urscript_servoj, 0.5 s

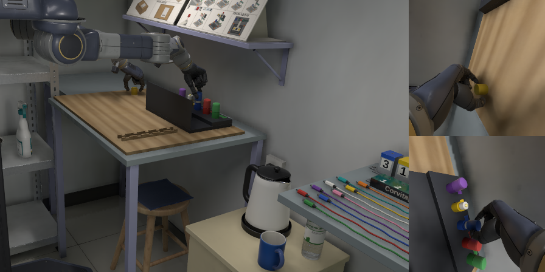R joints -16 86 -95 32 60 -51 13, 695 105 945, 26 -31 -91, 77 63 0, 13, tips 15 28 125, 15 67 125, 7 45 63, -10 43 56, -22 42 51. L joints 68 91 -118 72 80 -21 -12, 578 497 879, 15 39 -91, -93 36 0, 26, tips 15 -18 124, 15 -75 126, 6 -43 74, -9 -40 66, -21 -39 59. Torso joints 578. Base. Camera -171 -1325 1368, 51 79 -34, 85 -51 8
servoj([-0.2714, 1.4933, -1.6592, 0.5613, 1.0489, -0.8907, 0.2355]) # right
rq_move(220) # right
set_thumb([0.015, 0.028, 0.125]) # right
set_index([0.015, 0.067, 0.125]) # right
set_middle([0.007, 0.045, 0.063]) # right
set_ring([-0.010, 0.043, 0.056]) # right
set_little([-0.022, 0.042, 0.051]) # right
servoj([1.1872, 1.5850, -2.0611, 1.2640, 1.3994, -0.3744, -0.2064]) # left
rq_move(185) # left
set_thumb([0.015, -0.018, 0.124]) # left
set_index([0.015, -0.075, 0.126]) # left
set_middle([0.006, -0.043, 0.074]) # left
set_ring([-0.009, -0.040, 0.066]) # left
set_little([-0.021, -0.039, 0.059]) # left
set_torso([0.578])
set_base([0.000, 0.000, 0.0000])

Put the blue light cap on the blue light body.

servoj([-0.2708, 1.4959, -1.6587, 0.5628, 1.0493, -0.8924, 0.2356]) # right
rq_move(255) # right
set_thumb([0.016, 0.039, 0.122]) # right
set_index([0.016, 0.057, 0.123]) # right
set_little([-0.021, 0.042, 0.051]) # right
servoj([1.1827, 1.5855, -2.0680, 1.2604, 1.4009, -0.3695, -0.2031]) # left
set_thumb([0.015, -0.019, 0.124]) # left
set_middle([0.007, -0.043, 0.074]) # left
set_ring([-0.010, -0.040, 0.065]) # left
set_little([-0.021, -0.039, 0.060]) # left
set_torso([0.576])
set_base([0.000, 0.000, -0.0001])
